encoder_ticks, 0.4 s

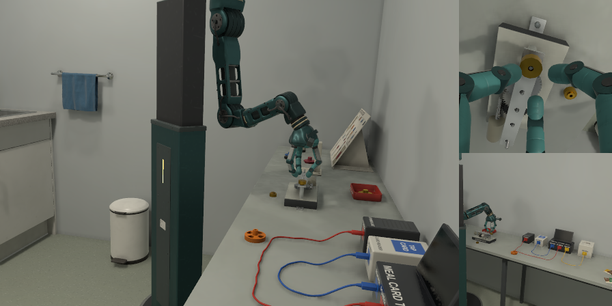R joints 80 1 112 12 -75 163, 168 -355 118, 0 0 -100, -48 88 0, 33, tips 0 -25 152, 20 12 151, -22 13 152. Torso joints 782. Base. Camera -788 -1301 453, 56 80 -21, 83 -56 4
2954,2064,3325,2185,1190,3897,33,0,-25,152,20,12,151,-22,13,152,782,0,0,2048

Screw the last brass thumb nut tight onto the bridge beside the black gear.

3019,2012,3384,2386,1064,3594,42,0,-29,152,25,15,152,-26,15,153,782,0,0,2048
